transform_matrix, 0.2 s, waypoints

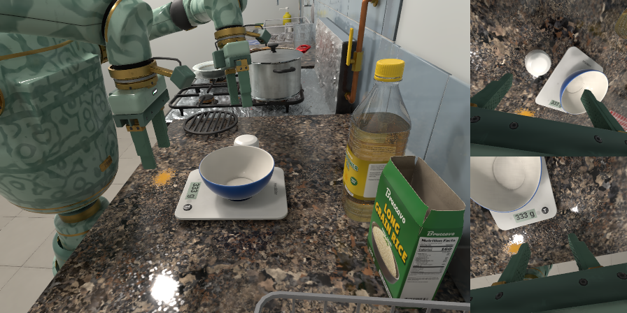R 438 -229 1062, 0 1 -100, 0 -100 -1, 61. L 563 -15 1070, 10 -26 -96, 36 -89 28, 110. Camera 654 -641 1299, -16 84 -51, 99 13 -9
right matrix: 1.000 0.001 0.005 0.438 0.001 -1.000 0.008 -0.229 0.005 -0.008 -1.000 1.062; gripper: 0.061
left matrix: 0.926 0.363 0.102 0.563 0.377 -0.889 -0.259 -0.015 -0.003 0.278 -0.960 1.070; gripper: 0.110

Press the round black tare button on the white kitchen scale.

right matrix: 1.000 0.001 -0.005 0.418 0.001 -1.000 0.008 -0.230 -0.005 -0.008 -1.000 1.079; gripper: 0.101
left matrix: 0.926 0.364 0.102 0.564 0.378 -0.889 -0.258 -0.015 -0.003 0.278 -0.961 1.069
